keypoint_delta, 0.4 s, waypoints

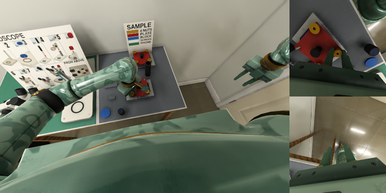R 497 436 280, 0 100 1, 65 1 -76, 37. L -71 509 242, 0 100 -1, -68 0 -74, 24. Base. Camera 575, 0 92 40, 100 0 0

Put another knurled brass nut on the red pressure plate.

R500500500 L500504500515499520485499481 B500500500
